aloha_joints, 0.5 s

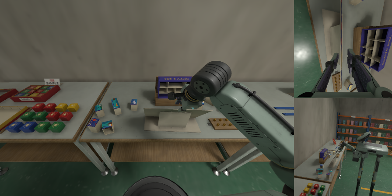R joints 80 89 -50 134 95 -98 134, 615 -77 227, 50 8 -86, 85 14 50, 26. Torso joints 618. Base. Head 11 39. Camera 240 17 559, 76 15 -63, 20 -98 0
[1.391, 1.546, -0.872, 2.331, 1.664, -1.716, 2.341, 0.21, 0.618, 0.000, 0.000, 0.000, 0.197, 0.679]

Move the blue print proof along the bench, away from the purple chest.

[1.398, 1.525, -0.893, 2.354, 1.648, -1.712, 2.343, 0.21, 0.618, 0.000, 0.000, 0.000, 0.196, 0.679]
